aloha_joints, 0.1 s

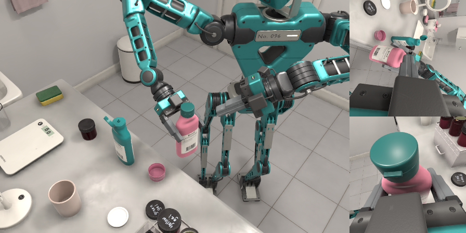R joints 13 120 -45 128 -137 -20 -135, 397 -326 184, 70 54 -46, 61 -79 0, 78. L joints 103 -2 -90 70 129 -41 40, 447 -252 318, -4 -85 -53, -33 -49 81, 0. Torso joints 212. Camera 979 -401 844, -70 3 -71, 4 100 0
[1.805, -0.030, -1.564, 1.215, 2.256, -0.723, 0.697, 0.00, 0.225, 2.098, -0.789, 2.237, -2.388, -0.345, -2.358, 0.83, 0.212]

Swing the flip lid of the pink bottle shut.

[1.806, -0.029, -1.565, 1.217, 2.255, -0.722, 0.699, 0.00, 0.427, 2.197, -1.077, 2.272, -2.316, -0.397, -2.445, 0.73, 0.212]
